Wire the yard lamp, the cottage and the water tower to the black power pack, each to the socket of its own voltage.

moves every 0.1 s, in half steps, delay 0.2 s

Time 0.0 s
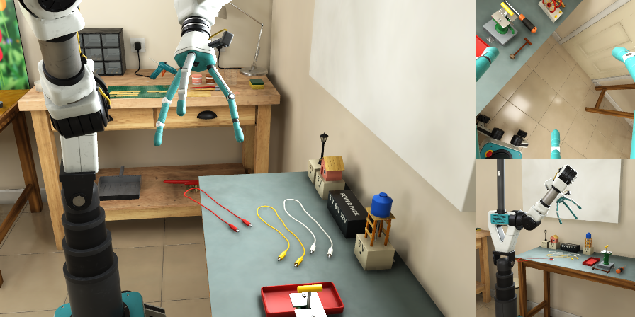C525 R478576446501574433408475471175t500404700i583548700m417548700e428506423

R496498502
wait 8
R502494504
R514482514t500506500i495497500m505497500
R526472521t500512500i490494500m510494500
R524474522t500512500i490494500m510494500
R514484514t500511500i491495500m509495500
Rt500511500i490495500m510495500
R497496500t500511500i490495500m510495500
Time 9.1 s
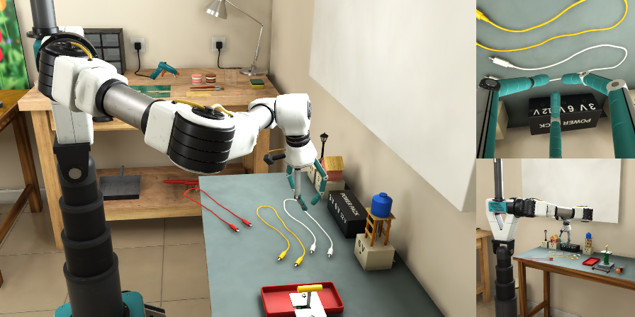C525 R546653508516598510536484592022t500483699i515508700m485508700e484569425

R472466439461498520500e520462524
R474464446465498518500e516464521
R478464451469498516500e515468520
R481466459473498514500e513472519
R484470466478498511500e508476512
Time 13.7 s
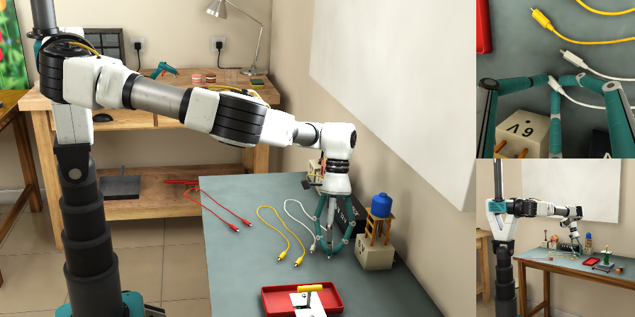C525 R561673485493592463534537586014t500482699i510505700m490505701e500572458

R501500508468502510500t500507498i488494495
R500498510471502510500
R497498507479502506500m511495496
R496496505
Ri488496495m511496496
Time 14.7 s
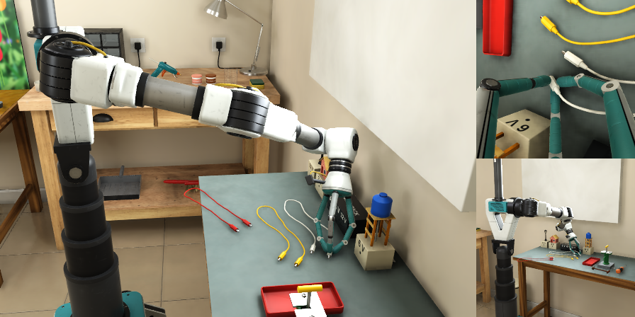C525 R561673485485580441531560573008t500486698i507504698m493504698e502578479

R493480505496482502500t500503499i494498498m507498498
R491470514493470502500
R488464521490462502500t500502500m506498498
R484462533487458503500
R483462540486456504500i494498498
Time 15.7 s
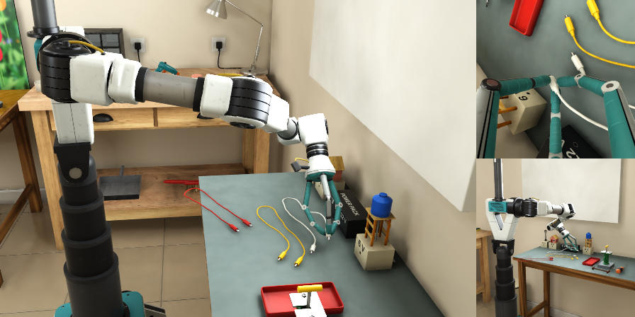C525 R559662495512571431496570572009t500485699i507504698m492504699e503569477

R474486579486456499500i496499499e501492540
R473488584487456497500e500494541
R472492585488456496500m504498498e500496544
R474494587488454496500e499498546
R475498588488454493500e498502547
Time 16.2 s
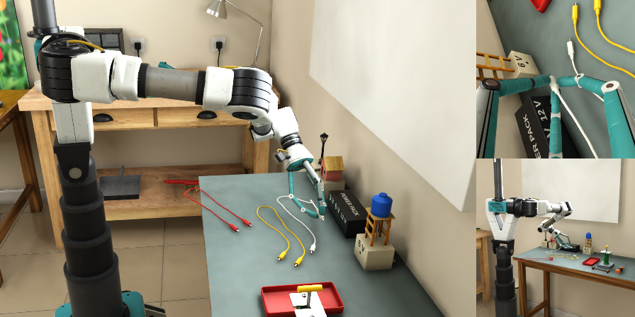C525 R555659511536565432475576560009t500485698i508504698m493504699e503567485

R477500589488454493500i496498498e495504550
R477504589491456492500e495506547
R478506588491454492500m504499499e494506549
R479510586491454492500i496498499e493506551
R482512583490454490500
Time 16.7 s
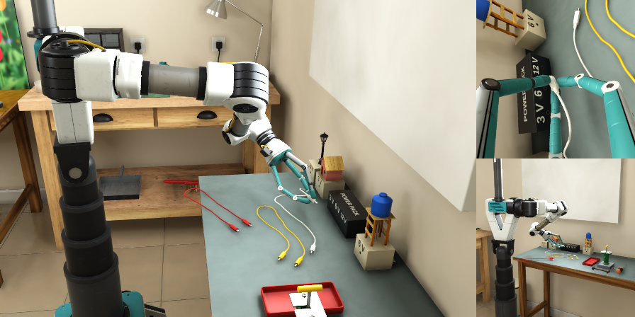C525 R552659531560557444462582542009t500485698i507504698m492504698e503567496

R485514578492454488500m504498499
R489516574493454489500
R493518569493454489500t500503499m505497498e494534508
R497518564493454489500i495497499e494554488
R500522557494454488500e495566468
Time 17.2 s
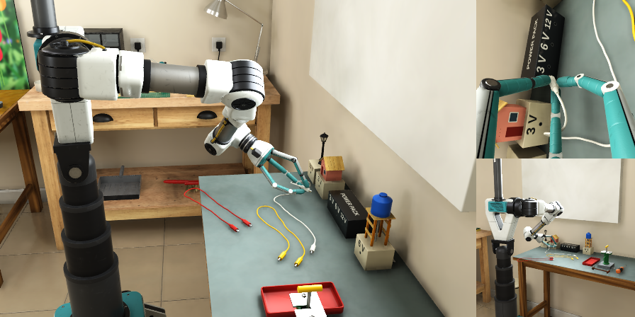C525 R551661549580549464457587523009t500485698i507504698m492505699e501570504

R505522548497454487500e496564458
R510524539497454487500m506497498e495560449
R513526531499454486500e494558441
R516526521499456486500e492552434
R516522513499462489500e494542441
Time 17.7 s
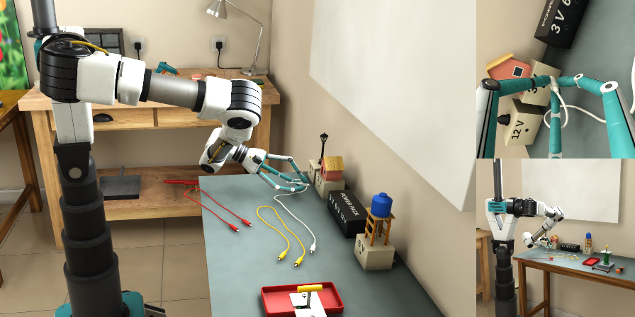C525 R552666562591541491460591505008t500485698i507504699m493504699e500583496

R513516506499472492500e495526452
R507508503e497514472
R503502503500492497500
R500498503
hold
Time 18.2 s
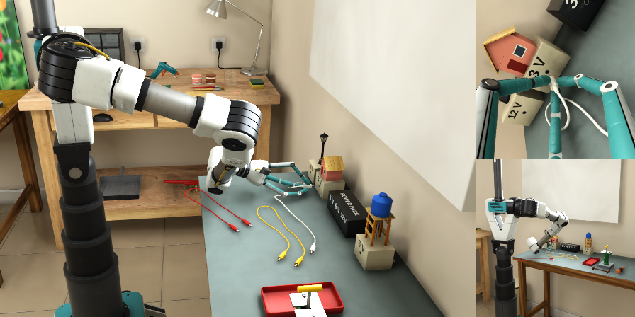C525 R556670565593535511465594496008t500485698i507504699m493504699e499589487

hold
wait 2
R504498501500500497500
R513500500501502496500e494518495
R517500501e492524491
R514500501e492524488
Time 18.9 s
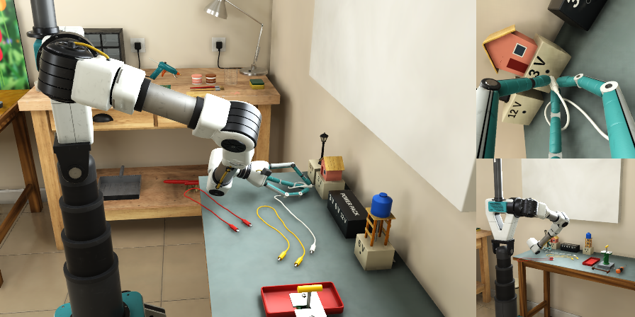C525 R557670565593534512466594496008t500485698i507504699m493504699e498589487

R512498502e493518487
R512496502e494516488
R509498502
hold
hold
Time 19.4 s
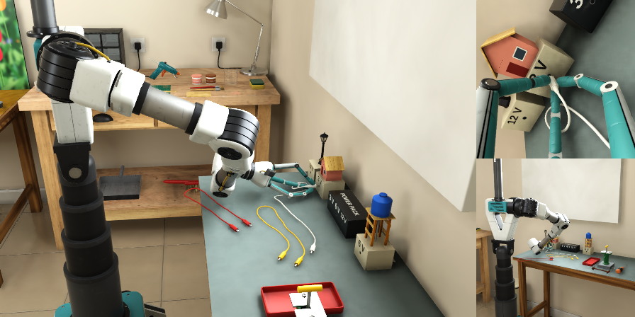C525 R560670565594533511467594497008t500485698i507504699m493504699e497593484

hold
R502496501t500510497i487493494m513492494e498506496
R504496501t500519493i476487488m524486488e495512491
R509496502t500525490i469482483m531482483e493516489
R514496501e493516489
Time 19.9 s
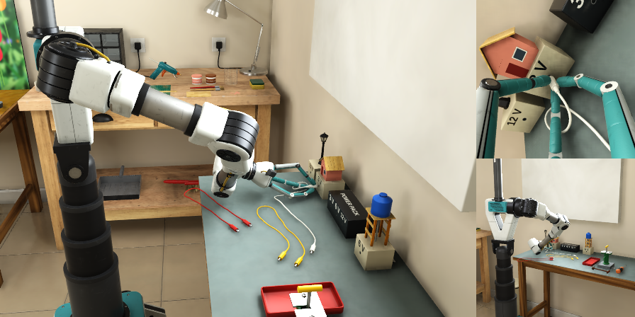C525 R560670566594533511467595497006t500486698i506504698m494504698e497594484

R517498501e493516489
R518496499e494516488
R521496499e493516489
R523498498500500497500e493514489
R521500499e494510495
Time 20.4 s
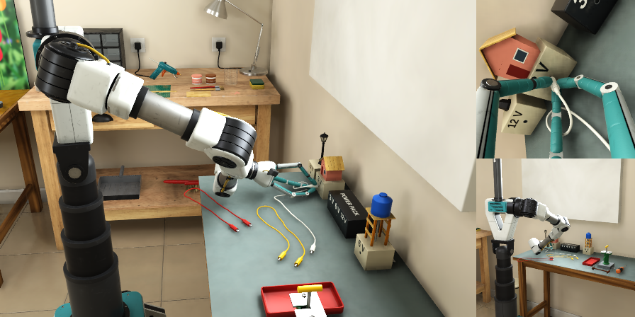C525 R562670566594533511467594497004t500489696i505505698m495505698e495598481

R517500498
R517502498
hold
R517502498
hold
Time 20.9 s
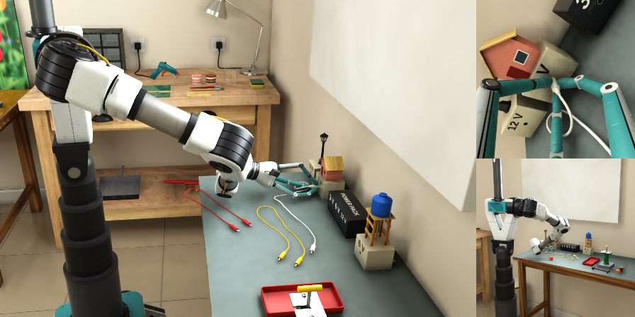C525 R563670566594532512468595497004t500489696i505505698m495505698e494599481

hold
R511500499t500516495i478485488m523485488
R507500501t500512497i483488492m517488492
R502498501t500509498i487490494m514490494
R497498500t500507499i489492495m511491495
R492496501t500506499i491493496m509493496
R490496500t500505499i492494497m508494497
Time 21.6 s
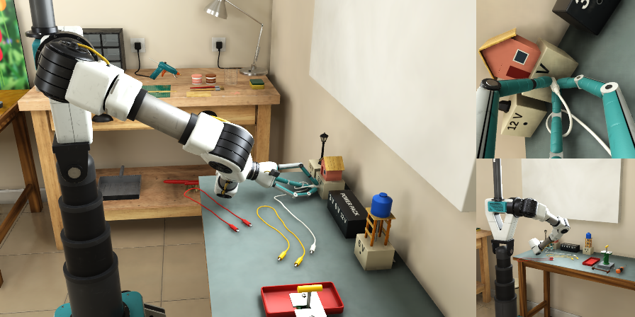C525 R563670566594532511468595497005t500487697i506505698m495505698e494600481

R490496500t500504499i493495497m507495497
Ri494495497
Rt500504499i494496497m507495497
Rm506496497
Ri495496498
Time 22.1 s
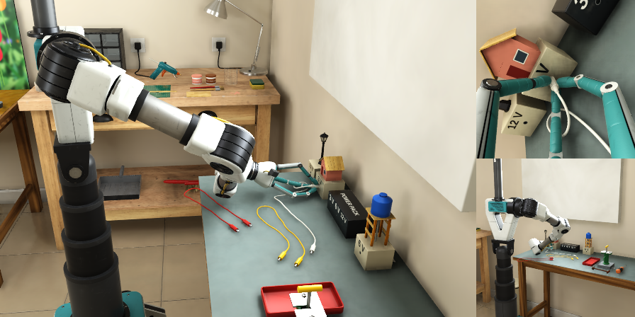C525 R562670566594532511468595497007t500486698i506504699m494504699e494600480

Rt500504499m506496498
R489498501t500502500i498498499m503498499
R484498500t500499501i504502500m496501500
R477498500t500497501i508504500m492504500
R470494499i508504500m492504500
R466488498i505503501
R464478497499502502500
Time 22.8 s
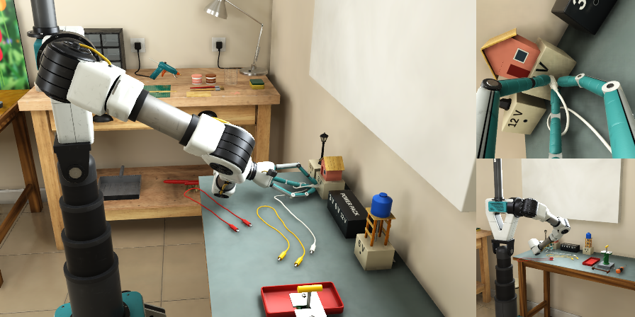C525 R560670565594532511468595497016t500484699i512507699m488507699e494600480

R470472499499514507500
R477468500500526513500
R483468496499538517500
R486468489501542518500e501500540
R488466480502544520500
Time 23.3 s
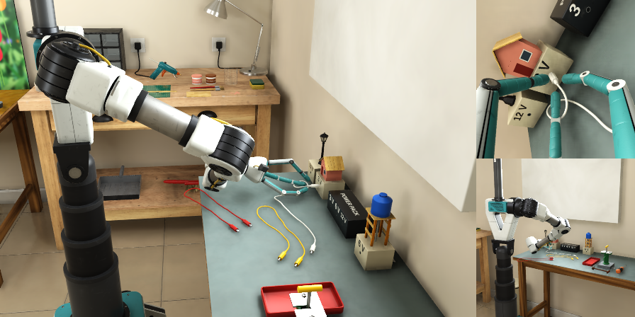C525 R554666564593536503464593500022t500483700i515509700m485509699e494601482

R490468471504546521500
R493470464504546521500
R494472457505546519500
R497474449506544518500
R497476446509544518500
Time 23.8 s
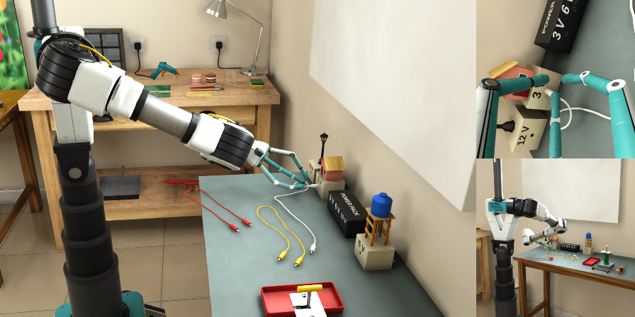C525 R552660557583550475452586515022t500483700i515509700m485509699e494601488

R499478440509544518500
R502478437511546519500
R504480431512546517500e505492481
R505482430513546516500e513472474
R505484427514544514500e521454468
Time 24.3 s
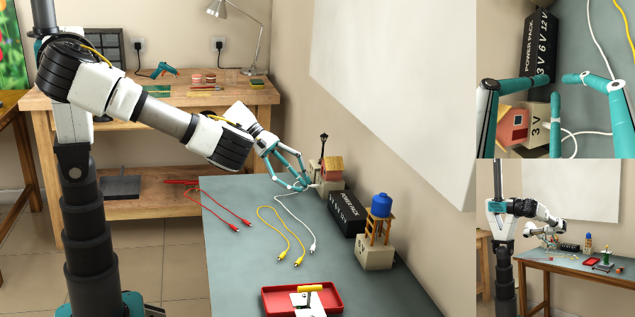C525 R551657543563563454449578537022t500483700i515509700m485509699e494601486

R506484425514544514500e522450464
R508488424516544513500e517458457
R508490424516544513500e511466455
R506492425517544511500e511462452
R506494425518544509500e512452448
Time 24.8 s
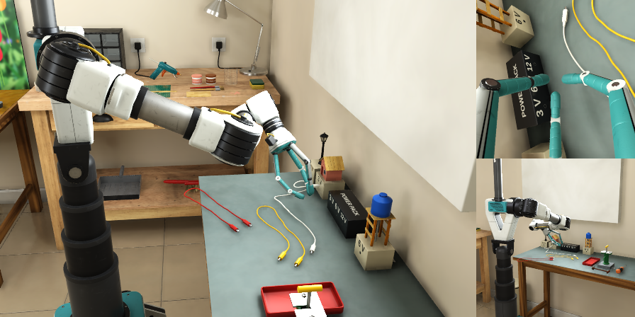C525 R551655526539574445458567561022t500483700i515509700m485509699e497592477

R507496428519546508500e512444448
R508498429521546506500e510444449
R507500434521544506500e507442449
R508502437520544504500e505442450
R507504441520544504500e501450452
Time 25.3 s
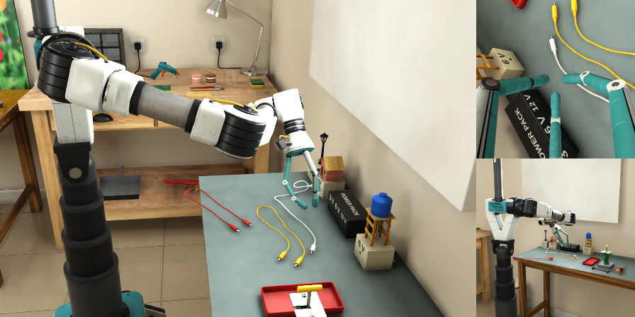C525 R552655510515583447477555580022t500483700i515509700m485509699e500581466

R506506445522544502500e495472452
R505508453522544502500e488490452
R503510458521544499500
R502512466521544496500
R501516473519544495500
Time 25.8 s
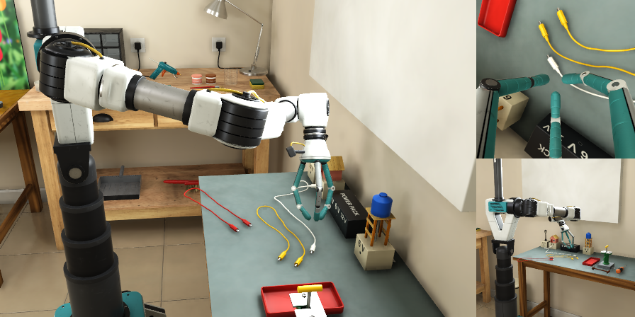C525 R552658499498591458504542591022t500483700i515509700m485509699e499575456

R501514483517536495500
R499510492513528497500
R498504499507516498500
hold
hold
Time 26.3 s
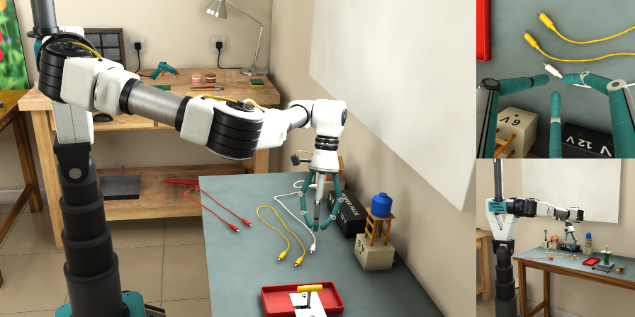C525 R552661495490595472530530590022t500483700i515509700m485509699e496577450

R497498500
hold
R496502499
R490522487
R486546476
R486554473
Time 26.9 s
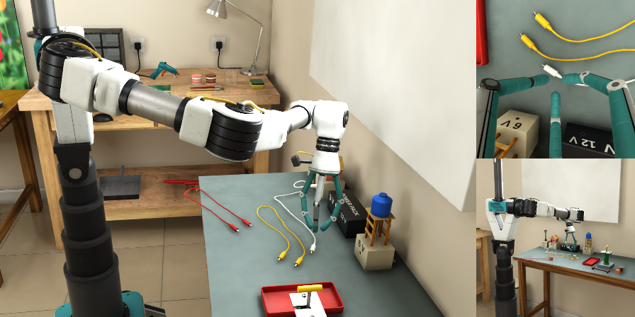C525 R552662495490596472532529590022t500483700i515509700m485509699e496577449

R490548484
R495532493
R497522497
R495510493
R492504488
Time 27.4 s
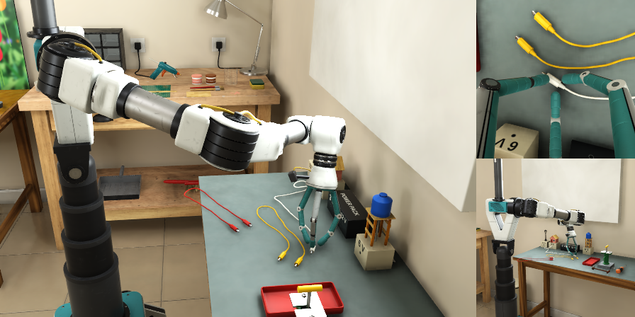C525 R551672491490596472532529590022t500483700i515509700m485509699e494581447

R493502487
hold
hold
hold
R496500502
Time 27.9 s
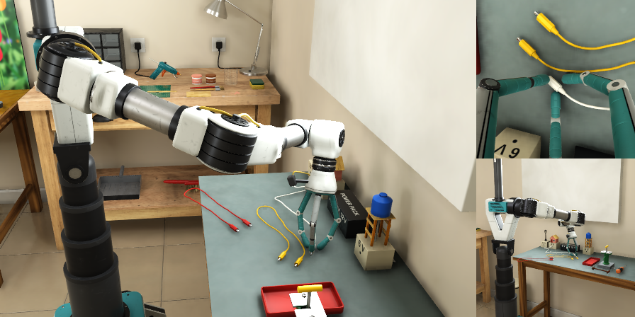C525 R550673489490596472532529590022t500483699i515509700m485509699e493582446

Ri497498499m502499500
R496500499i495497500m504498500
hold
R497500500493500502500i496498500m504498500
R497500503485500506500i496497500m504498500
R499500507477500510500i499499500m504498500
R499500507474500510500t500502499i497499499m502499499
